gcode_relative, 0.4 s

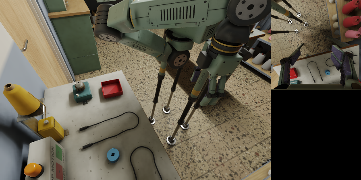R 398 231 213, 0 0 -100, 55 84 0, 93. Base. Camera 751 319 530, -43 -51 -74, -77 64 1

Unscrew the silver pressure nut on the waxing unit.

G91 G1 X44.0 Y-68.9 Z-6.2 A0.4 B0.1 C-43.6 S80.0
